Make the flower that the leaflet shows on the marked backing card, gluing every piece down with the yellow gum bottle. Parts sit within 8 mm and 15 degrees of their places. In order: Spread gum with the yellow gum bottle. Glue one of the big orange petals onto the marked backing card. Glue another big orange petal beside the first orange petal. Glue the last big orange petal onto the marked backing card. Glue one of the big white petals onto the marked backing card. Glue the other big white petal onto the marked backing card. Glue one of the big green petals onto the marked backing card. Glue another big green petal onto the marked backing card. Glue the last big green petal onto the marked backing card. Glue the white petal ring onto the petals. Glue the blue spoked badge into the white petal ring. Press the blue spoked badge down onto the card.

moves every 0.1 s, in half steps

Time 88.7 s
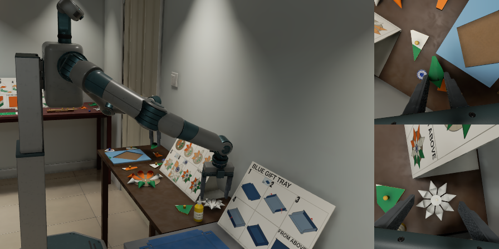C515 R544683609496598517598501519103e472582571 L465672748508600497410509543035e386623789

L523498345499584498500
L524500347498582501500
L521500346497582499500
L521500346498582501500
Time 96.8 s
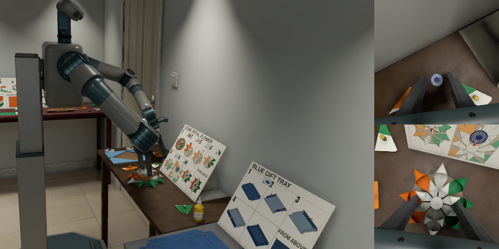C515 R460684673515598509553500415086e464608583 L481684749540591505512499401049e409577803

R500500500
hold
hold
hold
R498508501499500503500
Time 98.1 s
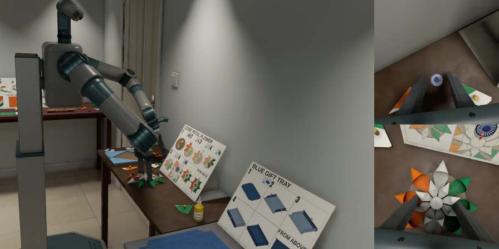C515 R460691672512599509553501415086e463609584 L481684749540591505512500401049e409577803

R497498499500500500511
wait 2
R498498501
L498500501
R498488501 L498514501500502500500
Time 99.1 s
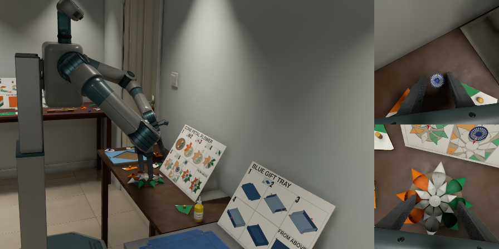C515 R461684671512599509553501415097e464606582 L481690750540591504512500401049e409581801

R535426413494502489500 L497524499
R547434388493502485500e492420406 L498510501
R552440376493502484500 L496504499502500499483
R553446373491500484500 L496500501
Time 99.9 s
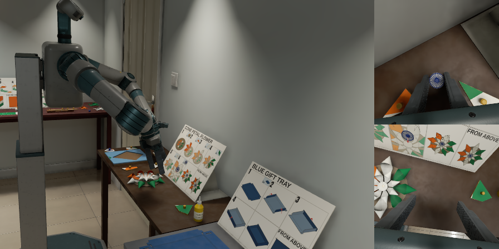C515 R478665633529596501550486415097e456580550 L481692750540591505512500401035e409582801

R540474403494500489500 L493424485500506500500
R530488429 L485410454500514500500
R519498456 L475416418498524501500
R508502479 L469432386498532501500
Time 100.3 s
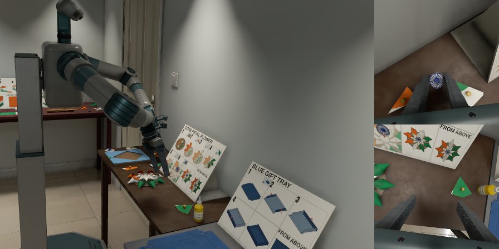C515 R484662619533594499550481415097e449571540 L479679743541591502505500400035e411574802

L466452370500538500500
L462470363500540500500
L460482359500540500500
L458490358500540500500
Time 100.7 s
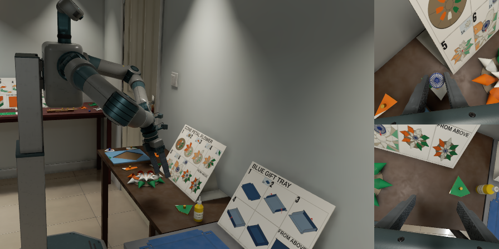C515 R484662617533594498550481415097e448570540 L474672720540591493482500402035e418571795

R498498501 L458496358500540500500
R498498501 L460502357498540501500
L460506357498540501500
L460514359498540501500
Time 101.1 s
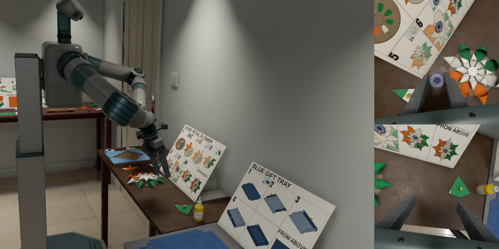C515 R484662617533594498550481415097e448570540 L467673696537591484460500408035e426573781

L460522366500538500500
L467534385500530500500
L472544408500520500500
L481542443
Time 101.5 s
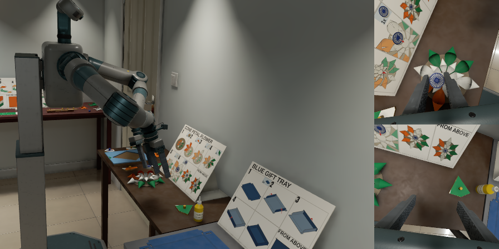C515 R484662617533594498550481415097e448570540 L462678675533592478443500418035e432578766

L488534470497506499500
L495520491
hold
hold
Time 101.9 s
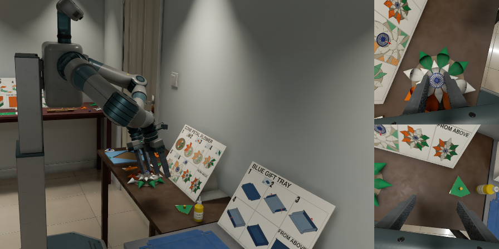C515 R484662618533594498550481415097e448570540 L461683671533591476441500419035e431582763

L498498501
hold
hold
L498508501
L499518503502498499500
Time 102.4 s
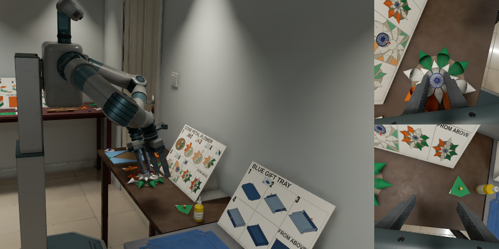C515 R484662617533594498550481415097e448570540 L461684671533591476441500419035e431582763

L499526503
L498526501
L498522501
L498514501
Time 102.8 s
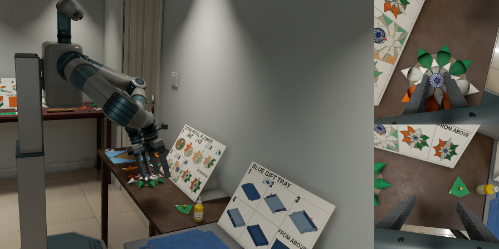C515 R484662617533594498550481415097e448570540 L461688671533591477442501419035e430585761

L498506501
hold
hold
hold
L498500501500500500510
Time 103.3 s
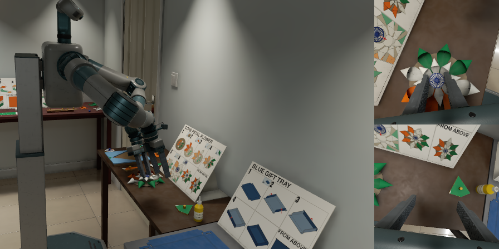C515 R484662617533594498550481415097e448570540 L461689671533591477442501419035e430586761

L498500501500500500504
L498492501
L496482501
L495460504
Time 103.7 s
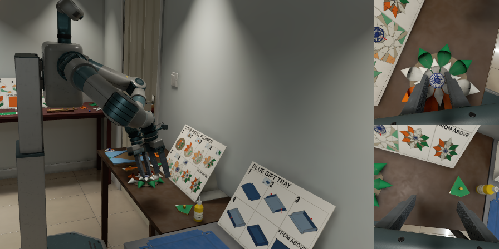C515 R484662617533594498550481415097e448570540 L461688671533591477442501419039e430585761

L492436507
L483410520504500501500
L470388537511498501500
L461384548515498501540
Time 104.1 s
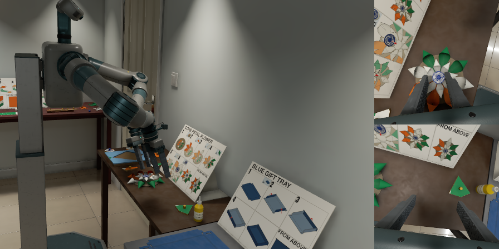C515 R484662617533594498550481415097e448570540 L459675674533592479442502419039e433575764

L457394550515498501540
L464418543511498503540
L472442530507498502529
L483466520
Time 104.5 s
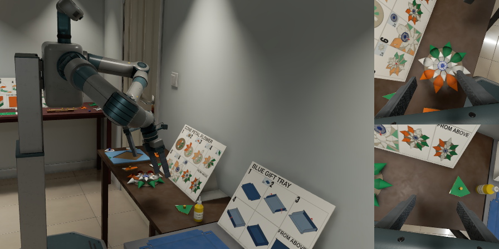C515 R484662617533594498550481415097e448570540 L453659681533593485443507418101e434562768

hold
L496494506
hold
L496498501
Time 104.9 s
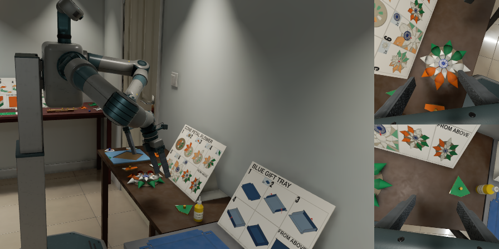C515 R484662617533594498550481415097e448570540 L452658682533593486443508418100e434560769

hold
hold
hold
hold
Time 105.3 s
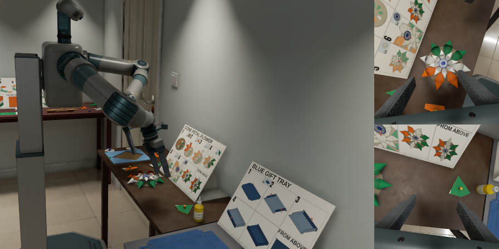C515 R484662617533594498550481415097e448570540 L452658682533594486443508418100e434560769

hold
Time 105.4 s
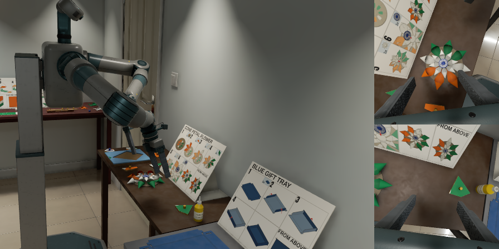C515 R484662617533594498550481415097e448570540 L452658682533594486443508418100e434560769

hold
hold
hold
hold
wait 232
done
